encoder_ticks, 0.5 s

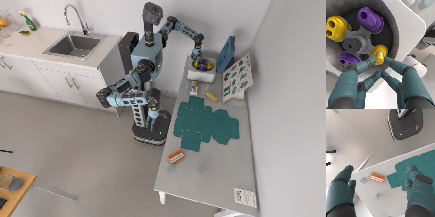R joints 99 128 -81 133 -83 106 115, 218 -471 272, 0 0 -100, 34 94 0, 112, tips 19 -66 131, 19 66 131, -19 66 131, -19 -66 131. L joints 48 91 -58 120 -97 81 -117, 378 392 153, 3 3 -100, -84 -54 -4, 10, tips 19 11 130, 19 -15 131, -19 -4 131, -19 7 131. Torso joints 715. Base. Camera 403 -987 1094, -16 59 -79, 97 25 -1
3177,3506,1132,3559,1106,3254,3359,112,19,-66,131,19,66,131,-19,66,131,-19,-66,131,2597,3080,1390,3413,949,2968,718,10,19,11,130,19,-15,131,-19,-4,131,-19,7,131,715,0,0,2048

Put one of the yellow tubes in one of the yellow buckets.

3177,3506,1132,3559,1106,3253,3359,112,19,-66,131,19,66,131,-19,66,131,-19,-66,131,2578,3074,1375,3406,928,2938,721,8,19,12,130,19,-16,131,-19,-6,131,-19,7,131,715,0,0,2048
